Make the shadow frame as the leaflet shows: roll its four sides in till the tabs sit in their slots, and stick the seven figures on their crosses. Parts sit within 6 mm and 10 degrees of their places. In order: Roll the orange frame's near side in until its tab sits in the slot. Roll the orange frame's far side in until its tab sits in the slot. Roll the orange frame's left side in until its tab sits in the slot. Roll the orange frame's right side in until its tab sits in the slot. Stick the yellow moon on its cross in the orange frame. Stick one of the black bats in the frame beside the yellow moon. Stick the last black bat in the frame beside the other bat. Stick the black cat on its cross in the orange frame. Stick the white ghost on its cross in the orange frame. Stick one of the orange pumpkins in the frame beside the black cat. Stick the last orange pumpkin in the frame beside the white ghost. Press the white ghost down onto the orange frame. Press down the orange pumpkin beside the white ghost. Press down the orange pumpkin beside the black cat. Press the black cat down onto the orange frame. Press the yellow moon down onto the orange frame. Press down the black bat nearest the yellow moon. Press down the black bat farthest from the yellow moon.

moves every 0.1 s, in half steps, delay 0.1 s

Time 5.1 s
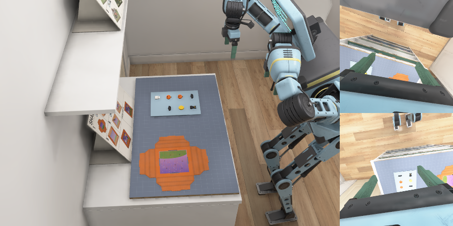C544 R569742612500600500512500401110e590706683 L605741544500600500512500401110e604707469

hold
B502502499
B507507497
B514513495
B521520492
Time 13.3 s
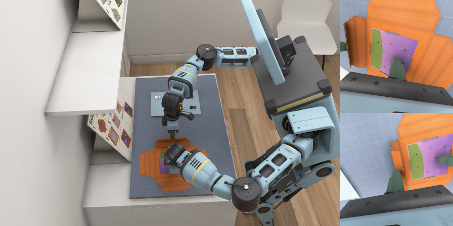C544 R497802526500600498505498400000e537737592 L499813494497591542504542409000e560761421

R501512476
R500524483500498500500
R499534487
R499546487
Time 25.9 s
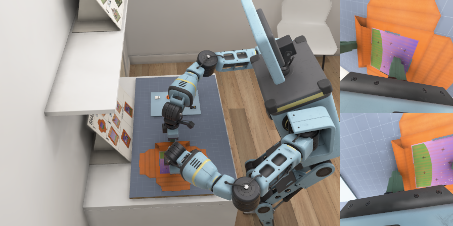C544 R497810527500599513505513401000e538741583 L499813494497591542504542409000e560760421

R500496468
R500502474
hold
hold
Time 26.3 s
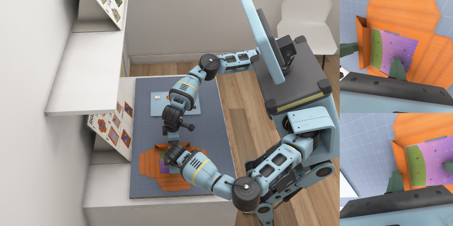C544 R497809524500599515505515401000e540741578 L499813494497591542504542409000e560760421

R499506487
hold
hold
R499506487
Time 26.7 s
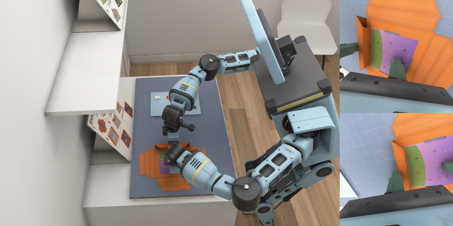C544 R497809524500599515505515401000e540741578 L499813494497591542504542409000e560760421

R500506485
hold
hold
hold
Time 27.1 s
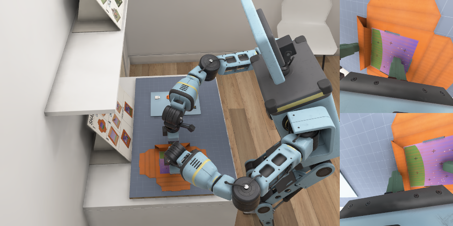C544 R497809523499599515505515401000e540741577 L499813494497591542504542409000e560760421

R499498503 L501506502
R497486514 L501492502
R496464512496500502500 L501466502
R500452500492500501500 L502444495498500501500
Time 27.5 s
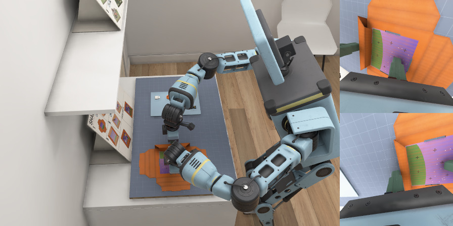C544 R497806525499599513506513401000e539739581 L499810494498591542505542409000e560759421

R503466475473500498500 L504444462482500499500
R503490455457500496500 L505460422464500497500e503448490
R502502447448500495500 L506482394451500496500
R503504445446500496500 L507498380444500495500
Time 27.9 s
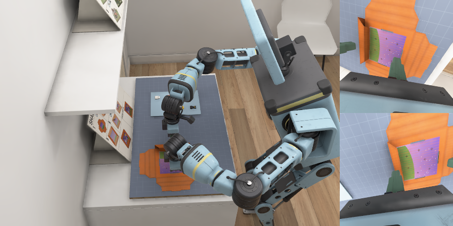C544 R498801517501599487506487401000e537739589 L500801479498598520505520402000e561750418

R504502451454500497500 L508506387446500496500
R503500460462500498500 L507504406455500497500
R503500475475500497500 L506504439471500497500
R500502489487500499500 L502504469484500498500
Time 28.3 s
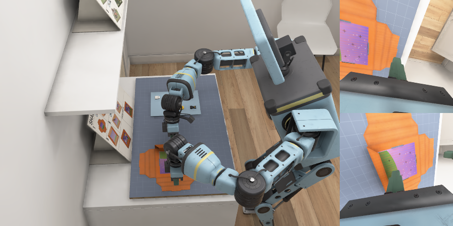C544 R498801509502592460505460409000e536746596 L501802460500599489505489401000e562747417

hold
L499500498
R502502499
hold
R500504500 L500506500
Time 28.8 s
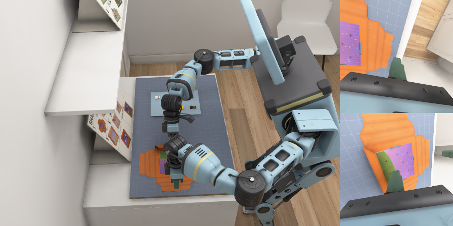C544 R498801508502591458505458410000e536747597 L501802458501599486505486401000e562747417

R497524499 L500526500
R497544499 L499546498e500512500
R499550498 L497550499
R499544498 L498538501
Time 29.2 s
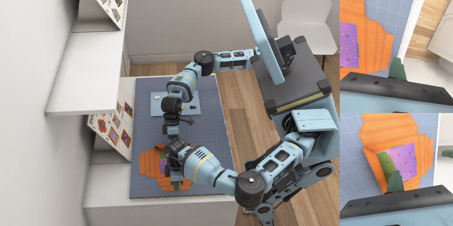C544 R498807508502591458505458409000e536751596 L501809458501599486505486401000e562749418

R500540500 L501528502
R500536500 L500520504
R500528500 L498512512
L498506516
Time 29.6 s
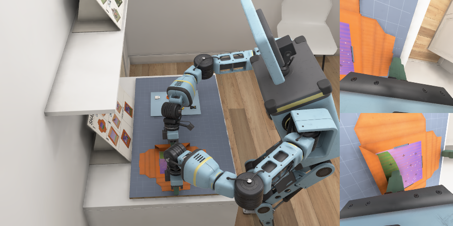C544 R498813508501590457506457410000e537753596 L501814459501599486505486401000e561751419

hold
L496502512
hold
hold
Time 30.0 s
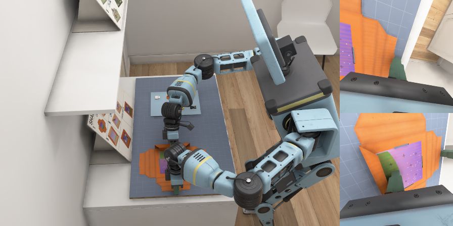C544 R498813508502590457505457410000e537753596 L501814460501599485505485401000e560751419

L497482510
L496460510
L496442523
L495444530
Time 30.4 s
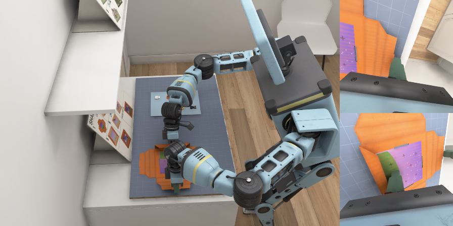C544 R498813508502590457505457410000e537753596 L501808460501599485505485401000e560749419

L498478505
L499520472e517502482
L498554464e517514482
L498564479
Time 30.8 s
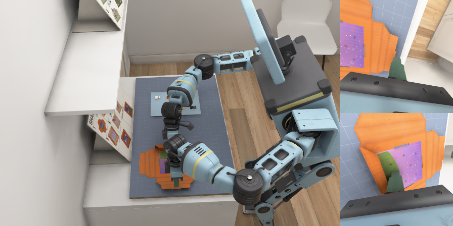C544 R498813508502590457505457410000e537753596 L501807459500599486505486401000e561749418

L498546501504500498500
L495516515504500500500
L496496517501500502500
L496486512498500501500
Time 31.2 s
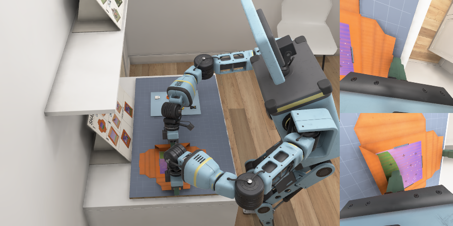C544 R498813508502590457505457410000e537753596 L501814459501599487505487401000e561751418

L496472517497500499500
L496468521
L495482526506500500500
L494500528513500501500
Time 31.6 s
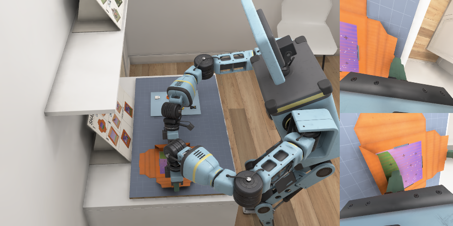C544 R498813508502590457505457410000e537753596 L501808461501599485505485401000e560749419

L495520530507502501500
L495526530498502501500
L496508521500500500500
L497484510508500499500
